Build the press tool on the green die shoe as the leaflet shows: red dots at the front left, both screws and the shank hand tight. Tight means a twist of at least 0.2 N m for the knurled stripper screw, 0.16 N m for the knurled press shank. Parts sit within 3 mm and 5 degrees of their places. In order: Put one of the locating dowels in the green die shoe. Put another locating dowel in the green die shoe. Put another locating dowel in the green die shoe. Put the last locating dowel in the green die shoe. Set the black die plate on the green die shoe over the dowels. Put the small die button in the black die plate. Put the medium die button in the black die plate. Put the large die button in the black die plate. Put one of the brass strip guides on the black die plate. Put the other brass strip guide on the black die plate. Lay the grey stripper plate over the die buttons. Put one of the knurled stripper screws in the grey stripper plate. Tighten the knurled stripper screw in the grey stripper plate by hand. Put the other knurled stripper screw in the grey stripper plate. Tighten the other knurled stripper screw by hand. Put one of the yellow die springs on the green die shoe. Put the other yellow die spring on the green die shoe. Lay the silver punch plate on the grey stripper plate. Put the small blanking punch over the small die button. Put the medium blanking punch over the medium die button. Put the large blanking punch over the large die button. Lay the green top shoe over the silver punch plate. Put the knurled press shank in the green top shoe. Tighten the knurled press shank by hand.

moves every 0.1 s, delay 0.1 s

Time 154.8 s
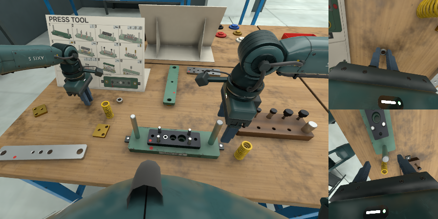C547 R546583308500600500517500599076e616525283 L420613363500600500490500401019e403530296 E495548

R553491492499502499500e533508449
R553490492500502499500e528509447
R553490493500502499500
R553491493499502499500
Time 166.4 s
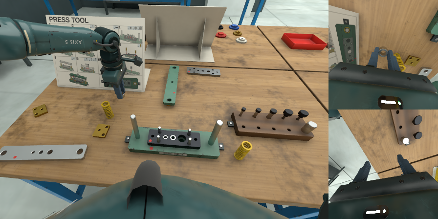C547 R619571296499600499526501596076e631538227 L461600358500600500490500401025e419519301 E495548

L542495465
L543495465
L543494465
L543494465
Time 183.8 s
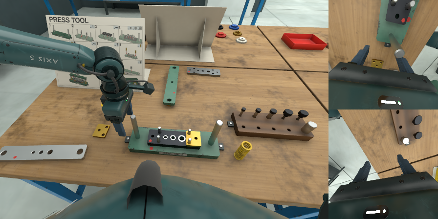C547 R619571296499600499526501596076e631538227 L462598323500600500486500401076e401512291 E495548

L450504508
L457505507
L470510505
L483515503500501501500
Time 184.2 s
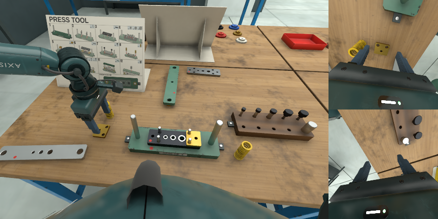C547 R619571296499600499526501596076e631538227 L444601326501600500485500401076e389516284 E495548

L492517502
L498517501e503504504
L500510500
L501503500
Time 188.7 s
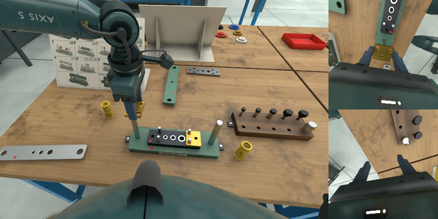C547 R618571296499600499526501596076e631538227 L482576317500600500488500401054e413503293 E495548

L522527495
L510535498
L503536500
L500528500
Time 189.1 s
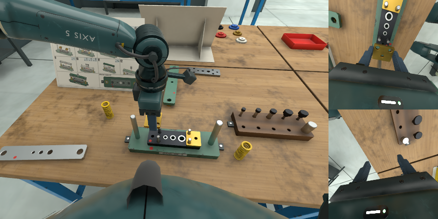C547 R619571296499600499526501597076e631538227 L492588315500600500489500401054e424509299 E495548

L499518500
L499508500
hold
hold
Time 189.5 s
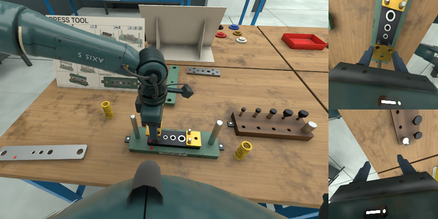C547 R619571296499600499526501596076e631538227 L492595315500600500489500401054e424511300 E495548

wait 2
L501503500
L501506500
L500508499
L500508499
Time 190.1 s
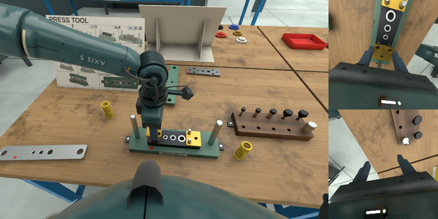C547 R619571296499600499526501596076e631538227 L492597315500600500489500401054e424513301 E495548

L500508500e503501501
L500506500
L500503500
hold
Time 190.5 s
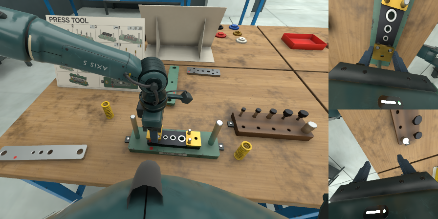C547 R618571296499600499526501597076e631538227 L492600315500600500489500401054e425513301 E495548

hold
L500506500
L500511500
L500513500
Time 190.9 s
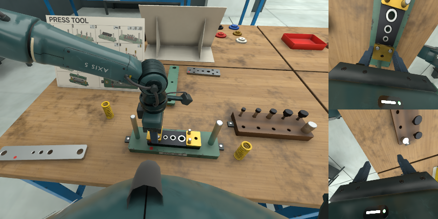C547 R619571296499600499526501596076e631538227 L492603315500600500489500401054e426515302 E495548

L500510500
L500506500
hold
hold
L500501500500500500510
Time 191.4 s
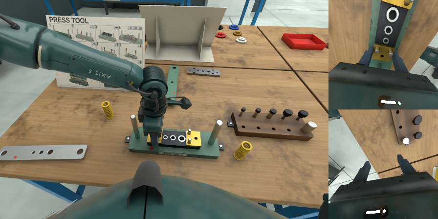C547 R619571296499600499526501597076e631538227 L492605315500600500489500401054e426516302 E495548

hold
hold
hold
hold
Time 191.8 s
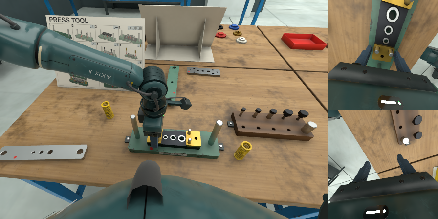C547 R619571296499600499526501596076e631538227 L492606315500600500489500401064e426516302 E495548

hold
L500493500
L499485500500500500488
L495480500
L489479499500501500500
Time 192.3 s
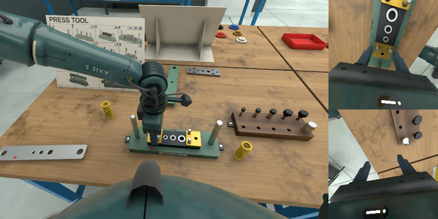C547 R619571296499600499526501596076e631538227 L491600315500600500489500401052e424514301 E495548

L477480499500503500500
L464481499500504500500
L455482499500505500500
L450481498500506500500e455489474
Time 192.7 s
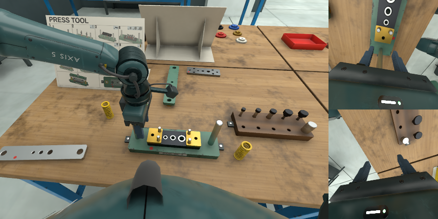C547 R619571296499600499526501597076e631538227 L478592315500600500483500401052e410509295 E495548

L449480498499507500500e455490470
L449480498499507501500
L448480498500506501500
L448480498500506501500
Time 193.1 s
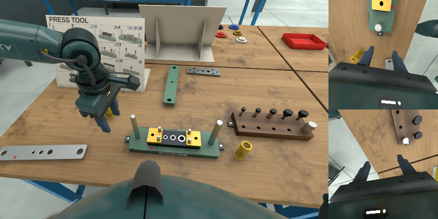C547 R619571296499600499526501596076e631538227 L455583314500600500474500404052e391506281 E495548

L449480499500507501500
L449480499499507501500
L451481499499506500500e474505464
L455482499500505500500e480505468
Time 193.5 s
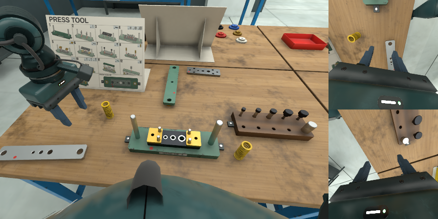C547 R619571296499600499526501596076e631538227 L436575314500600500465500406052e379509269 E495548

L467487499500504501500e486505477
L479492500500503501500e493503487
L490496501
hold
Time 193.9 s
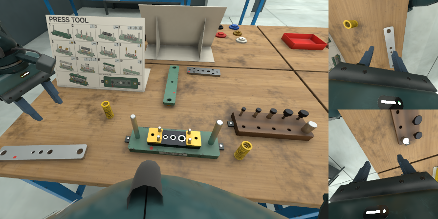C547 R619570296499600499526501597076e631538227 L424570314500600500460500408052e373510258 E495548

hold
hold
B500500502
B499499508
B499498517
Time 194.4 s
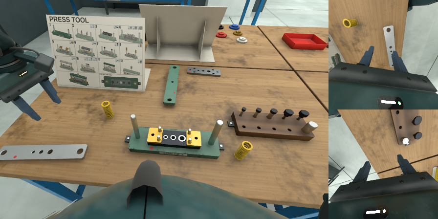C547 R619570296499600499526501597076e631538227 L424570314500600500460500408052e373510258 E495548

B499497526
B498496534
B497495542
B497495549
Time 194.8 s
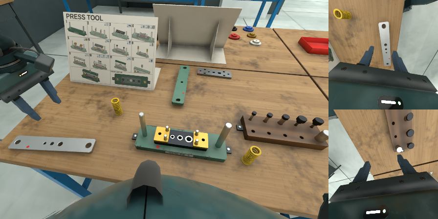C547 R618570296499600499526501597076e631538227 L424570314500600500460500408052e373510258 E495548

B497494556
B497493563
B497492568
B496491573
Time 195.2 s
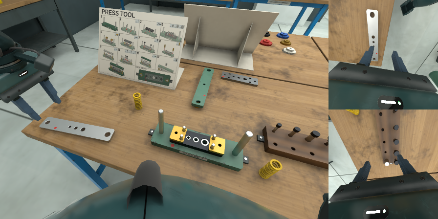C547 R619570296499600499526501597076e631538227 L424570314500600500460500408052e373510258 E495548

B496491577
B496491580
B496490581
B496490582
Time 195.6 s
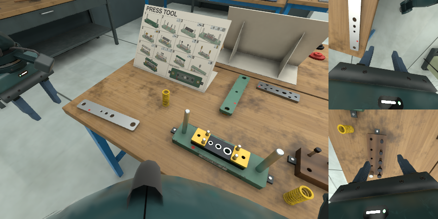C547 R619570296499600499526501596076e631538227 L424570314500600500460500408052e373510258 E495548

B496491582
B496491581
B496491579
L500500500 B496491576
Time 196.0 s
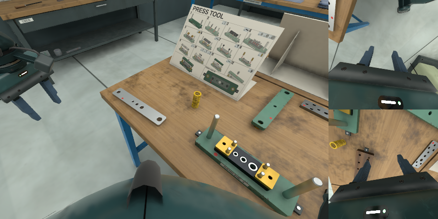C547 R619570296499600499526501596076e631538227 L424570314500600500460500408052e373510258 E495548

B496491573
B496492568
B496493563
B497494556
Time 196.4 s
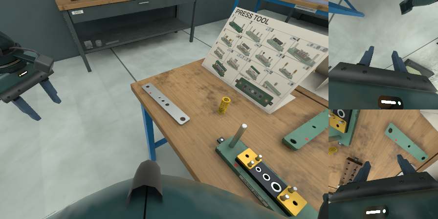C547 R619570296499600499526501596076e631538227 L424570314500600500460500408052e373510258 E495548

B498494549
B498495541
B498496533
B498497525
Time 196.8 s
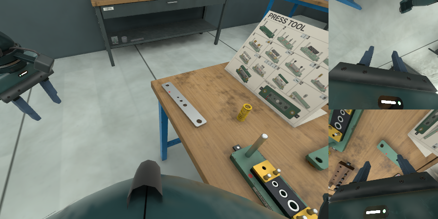C547 R618570296499600499526501596076e631538227 L424570314500600500460500408052e373510258 E495548

B499498517
hold
hold
hold
